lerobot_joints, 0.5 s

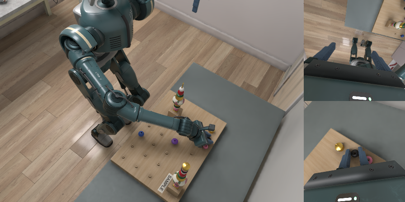R joints 82 22 -98 48 -67 36 -31, 716 -106 48, 50 50 -71, 71 -71 0, 25. L joints 155 33 -120 79 -41 110 -139, 391 214 456, 0 0 -100, 0 -100 0, 110. Torso joints 351. Base. Camera 741 -745 1118, -28 50 -82, 82 57 7
{"right_j1.pos": 81.8, "right_j2.pos": 21.5, "right_j3.pos": -97.5, "right_j4.pos": 48.1, "right_j5.pos": -66.7, "right_j6.pos": 35.7, "right_j7.pos": -31.3, "right_grip.pos": 22, "left_j1.pos": 154.8, "left_j2.pos": 33.1, "left_j3.pos": -120.2, "left_j4.pos": 79.4, "left_j5.pos": -41.1, "left_j6.pos": 110.4, "left_j7.pos": -139.2, "left_grip.pos": 100, "t1.pos": 351.2, "forward.pos": 0.0, "left.pos": 0.0, "turn_left.pos": 0.0}

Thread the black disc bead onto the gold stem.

{"right_j1.pos": 86.2, "right_j2.pos": 24.1, "right_j3.pos": -99.9, "right_j4.pos": 53.5, "right_j5.pos": -67.5, "right_j6.pos": 36.3, "right_j7.pos": -26.2, "right_grip.pos": 20, "left_j1.pos": 154.8, "left_j2.pos": 33.2, "left_j3.pos": -120.2, "left_j4.pos": 79.7, "left_j5.pos": -41.1, "left_j6.pos": 110.2, "left_j7.pos": -139.1, "left_grip.pos": 100, "t1.pos": 352.3, "forward.pos": -0.1, "left.pos": 0.0, "turn_left.pos": 0.0}
